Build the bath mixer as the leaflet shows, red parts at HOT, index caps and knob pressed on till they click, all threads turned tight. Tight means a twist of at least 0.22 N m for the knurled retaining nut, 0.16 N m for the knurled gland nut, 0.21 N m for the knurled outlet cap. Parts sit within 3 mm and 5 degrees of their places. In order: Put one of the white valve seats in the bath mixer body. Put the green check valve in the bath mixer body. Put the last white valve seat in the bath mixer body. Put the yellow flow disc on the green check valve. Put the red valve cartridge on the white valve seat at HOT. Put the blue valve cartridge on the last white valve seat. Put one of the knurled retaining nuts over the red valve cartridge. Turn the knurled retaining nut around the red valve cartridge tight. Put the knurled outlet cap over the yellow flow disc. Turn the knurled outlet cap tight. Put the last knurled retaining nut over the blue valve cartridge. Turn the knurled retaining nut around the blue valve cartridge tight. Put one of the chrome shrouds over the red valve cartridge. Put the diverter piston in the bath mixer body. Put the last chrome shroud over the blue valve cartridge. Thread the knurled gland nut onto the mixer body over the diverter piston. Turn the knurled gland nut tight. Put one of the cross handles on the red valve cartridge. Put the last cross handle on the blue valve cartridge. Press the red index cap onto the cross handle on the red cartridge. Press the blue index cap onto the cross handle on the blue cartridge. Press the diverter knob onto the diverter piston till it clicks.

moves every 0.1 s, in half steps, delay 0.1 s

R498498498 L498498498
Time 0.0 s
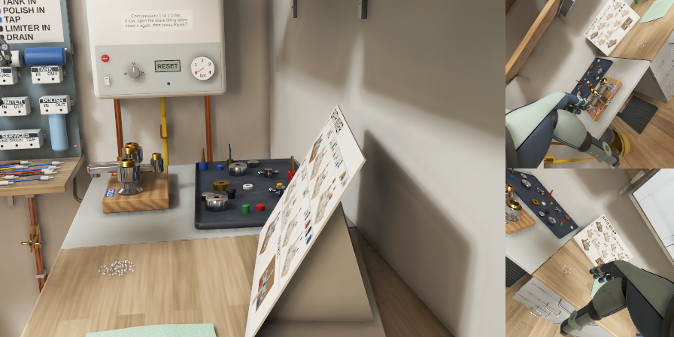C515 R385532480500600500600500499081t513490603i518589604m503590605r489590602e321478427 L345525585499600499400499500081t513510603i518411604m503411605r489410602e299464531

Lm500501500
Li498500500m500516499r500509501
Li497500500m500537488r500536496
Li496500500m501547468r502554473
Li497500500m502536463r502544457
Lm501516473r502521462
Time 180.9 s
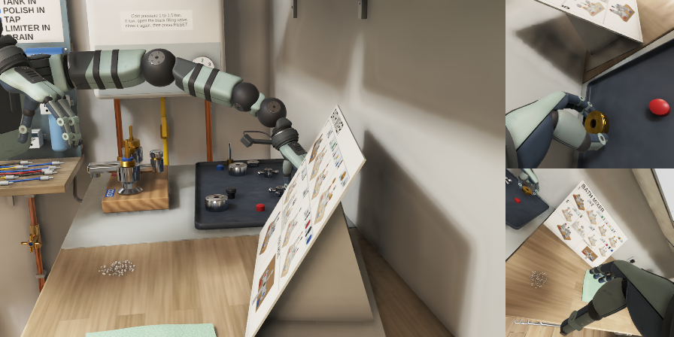C515 R420546469501600500596500471081t513490603i518589604m503590605r489590602e347488434 L526600560500600500433500574036t513486605i520437605m505436605r491466550e445530596

L410448486500516500500e478424564
L396452482500520502500r500499498
L388456480500522502500
L386460480500522502500
L388460480500522502500
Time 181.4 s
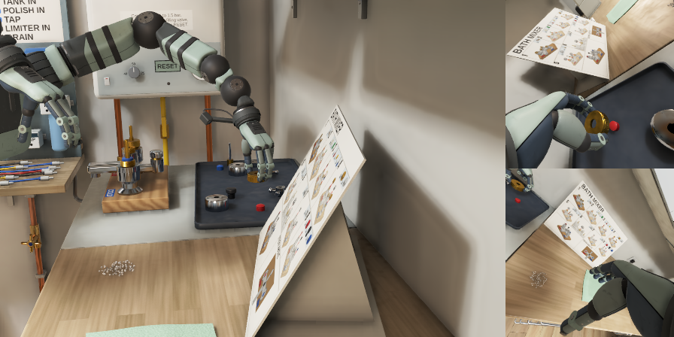C515 R420546469501600500596500471081t513490603i518589604m503590605r489590602e347488434 L500586555500600500447500585036t513486605i520437605m505436605r491464547e438508613

L388460480500520502500
L388460480500518502500e466466534
L388460480500518502500e466470532
L388458478500516502500e468470524
L388458478500516502500e468470518
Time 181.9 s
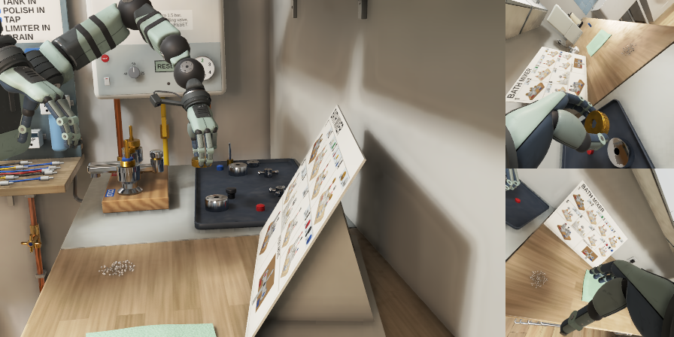C515 R420546469501600500596500471081t513490603i518589604m503590605r489590602e347488434 L470575549500600500463500593036t513486605i520437605m505436605r491464547e427497624

L388458480502514502500e468470514
L390458480500512502500e470476514
L394462480500510502500e474478510
L400464482500508500500e474476502
L422470486500506500500e478478498
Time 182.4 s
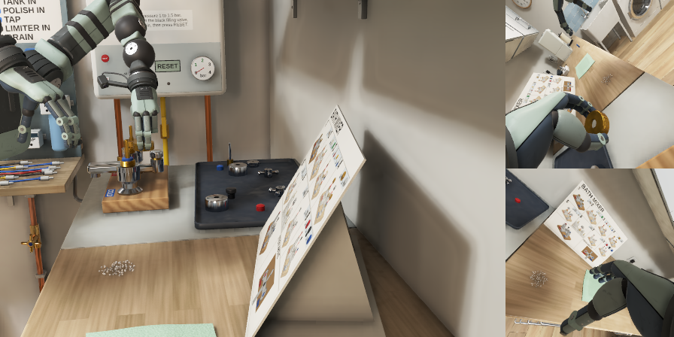C515 R420546469501600500596500471081t513490603i518589604m503590605r489590602e347488434 L440564543500600500474500597036t513486605i520437605m505436605r491464547e418489629

L446480490500506502500
L470490494
hold
L498498502500500500500
hold
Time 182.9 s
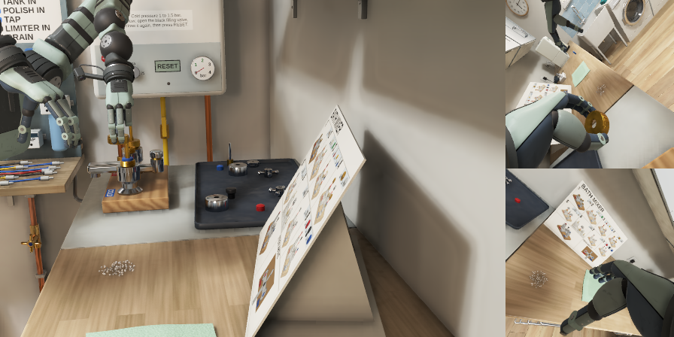C515 R420546469501600500596500471081t513490603i518589604m503590605r489590602e347488434 L430561541500600500477500597036t513486605i520437605m505436605r491464547e415486629

hold
B500500507
L498498500 B499501523
B498502540
B498502553
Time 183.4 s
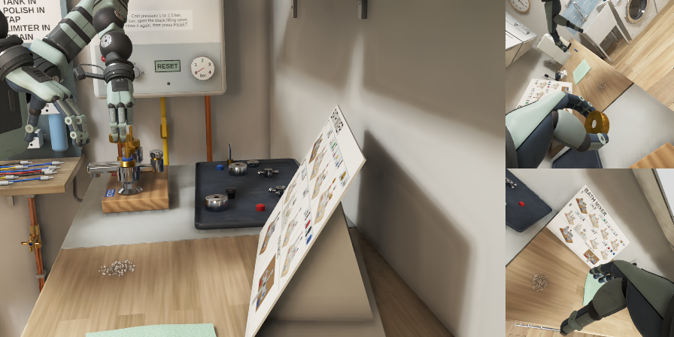C515 R423546472501600500597500476081t513490603i518589604m503590605r489590602e351488435 L430561545500600501473499596036t513486605i520437605m505436605r491464547e412485631

B498502560
B498502560
B498502554
B498502541
B499501524
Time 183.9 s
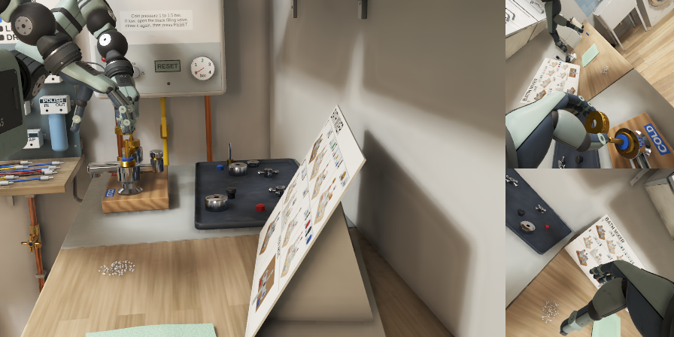C515 R437546494500600500600500497081t513490603i518589604m503590605r489590602e373488441 L428561567500600500453500588036t513486605i520437605m505436605r491464547e392486646

hold
hold
hold
hold
hold
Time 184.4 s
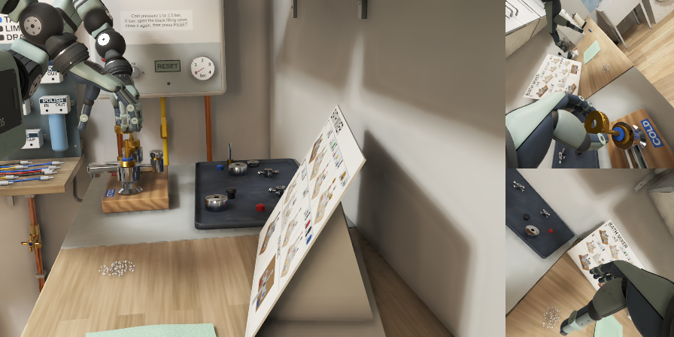C515 R438546496500600500600500499081t513490603i518589604m503590605r489590602e378488443 L427561569500600500451499587036t513486605i520437605m505436605r491464547e387486649

hold
L496510506
L496522510500498500500
L498516508
L498504502
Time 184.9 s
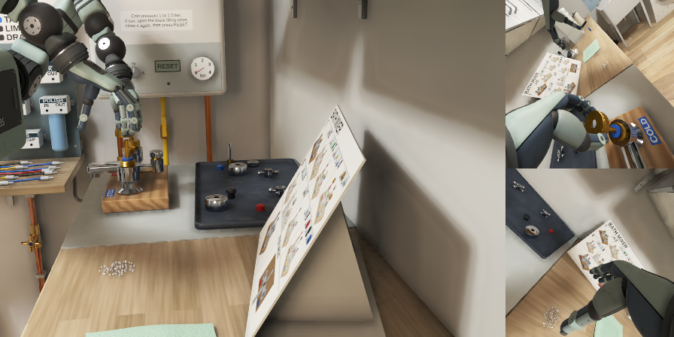C515 R438546496501600500600499499081t513490603i518589604m503590605r489590602e378488443 L427564570499600500450499587036t513486605i520437605m505436605r491464547e388487649

hold
hold
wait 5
L500500502
hold
hold
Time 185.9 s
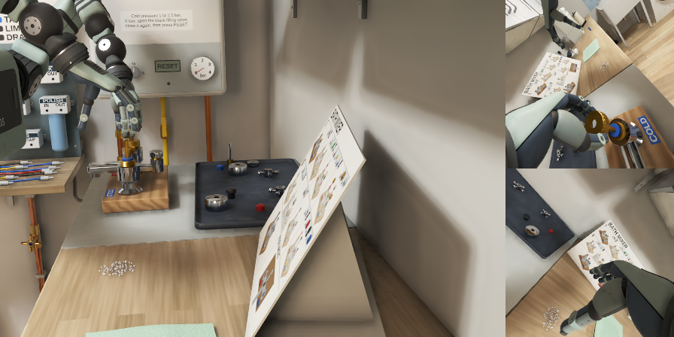C515 R438546497501600500600499499081t513490603i518589604m503590605r489590602e378488443 L427564570500600500450499587036t513486605i520437605m505436605r491464547e388487650

hold
Lt502483497i500508499
hold
hold
L496500500500500496500
L496502500502500494500
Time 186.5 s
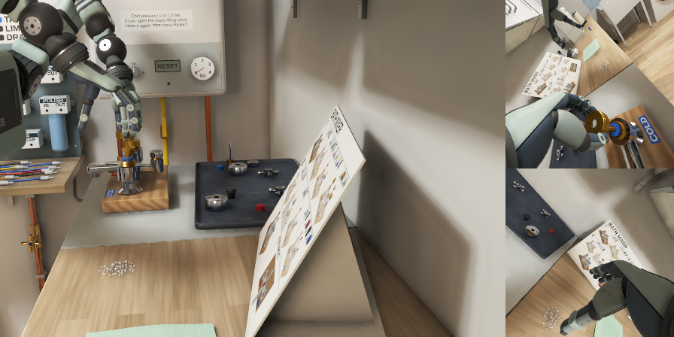C515 R438546497501600500600499499081t513490603i518589604m503590605r489590602e378488443 L428564570500600500450500587036t513486605i521437605m505436605r491464547e388487650

L496506500
L498512498500500498500
L498524500
L498532500
L498534500
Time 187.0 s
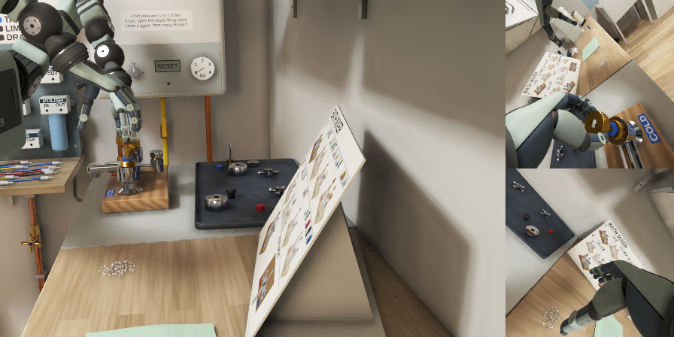C515 R438546496501600500600499499081t513490603i518589604m503590605r489590602e378488443 L427568570502600501450500587036t513486605i521437605m505436605r491464547e390488649

L498532500
L498524500
L498516502
L498508502
hold
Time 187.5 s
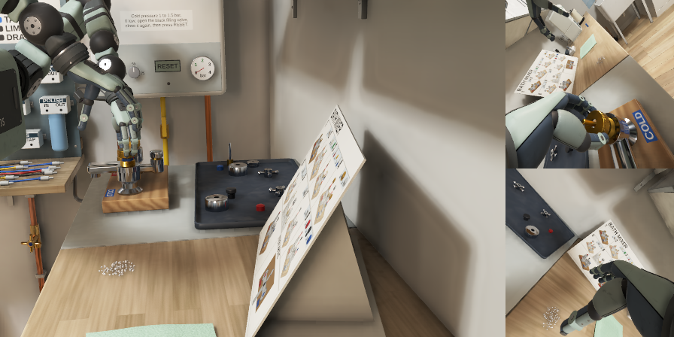C515 R438546497501600500600500499081t513490603i518589604m503590605r489590602e378488443 L427575570502600501450500587036t513486605i521437605m505436605r491464547e395491648

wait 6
L498500500
L498504500
L498506502
L498508502
L496508500
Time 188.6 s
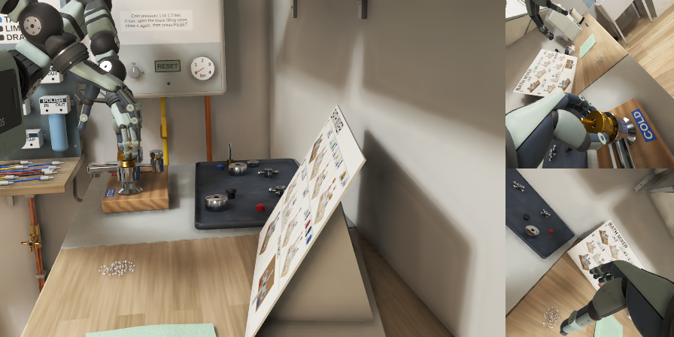C515 R438546496501600500600499499081t513490603i518589604m503590605r489590602e378488443 L428577570502600501450500587036t513486605i521437605m505436605r491464547e396491648

L496508500
L498508500
L498506500
L498498500
hold
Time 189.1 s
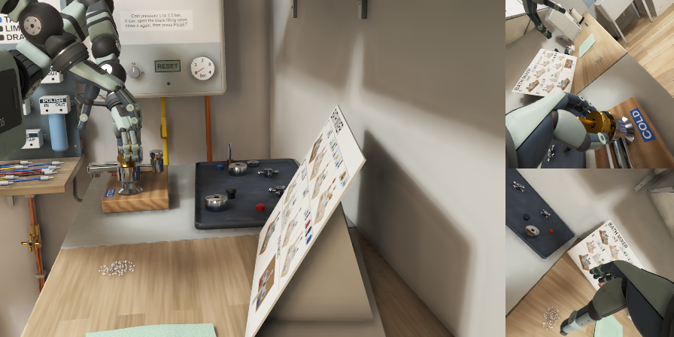C515 R438546497501600500600499499081t513490603i518589604m503590605r489590602e378488443 L427578570503600501450501587036t513485605i521437605m505436605r491464547e397492648

hold
hold
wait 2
L498500500500528500500
L498500500502560500500
L498500502502586500500
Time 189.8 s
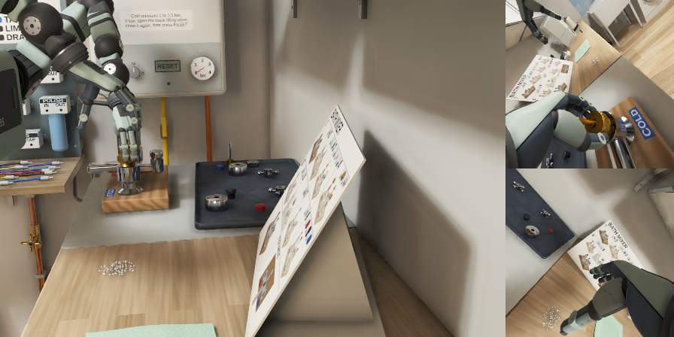C515 R438546496501600500600499499081t513490603i518589604m503590605r489590602e378488443 L427578570502600501463500593036t514486605i521437605m505437605r491464547e397493649

L498500500504602502500t500488497i499505499m500506498
L498500500504608502500t500487497
L498500500504610502500t500486497i499507499m500507498
L498500500504610500500t500484497m500508498
L498500500504610500500t500483497i499508499
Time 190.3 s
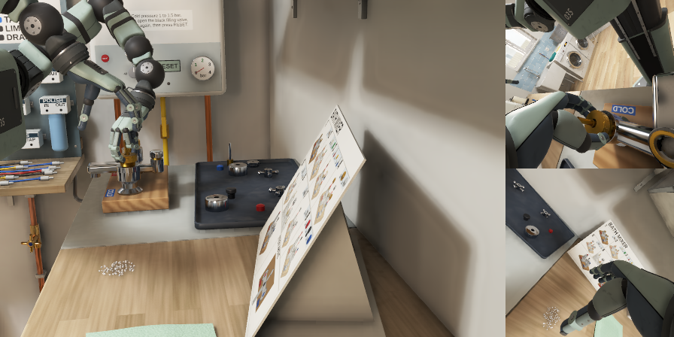C515 R438546497501600500600499499081t513490603i518589604m503590605r489590602e378488443 L428578570502600501556498583037t514486604i520436605m505436605r491464547e405493639

L500498500504610502500
L500498500504606502500t499487498i499506499m500506499
L498500500502592500500t500496500i500502500m500502500
L498500500502568498500t500501500i501500500m500500499e482476390
L498500500502512498500i500499500m500499500
